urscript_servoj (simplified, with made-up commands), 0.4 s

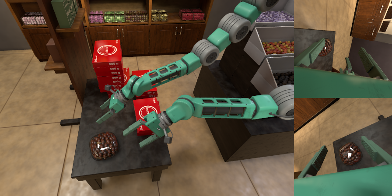R joints 3 33 6 43 -4 -38 -135, 771 -312 269, 76 -17 -63, -40 -89 -24, 104. L joints -30 18 27 43 -18 -42 124, 693 -80 324, 83 -14 -55, 49 -29 82, 104. Torso joints 182. Base. Camera 823 226 940, -34 -58 -74, -88 48 3
right: servoj([0.0596, 0.5821, 0.0984, 0.7591, -0.0668, -0.6563, -2.3619])
right: rq_move(0)
left: servoj([-0.5178, 0.3224, 0.4745, 0.7440, -0.3088, -0.7401, 2.1665])
left: rq_move(0)
set_torso([0.182])
set_base([0.000, 0.000, 0.0000])

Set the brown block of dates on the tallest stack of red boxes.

right: servoj([0.0599, 0.5777, 0.1031, 0.7657, -0.0623, -0.6635, -2.3629])
left: servoj([-0.5179, 0.3191, 0.4779, 0.7512, -0.3020, -0.7485, 2.1631])
set_torso([0.136])
set_base([0.000, 0.000, -0.0002])
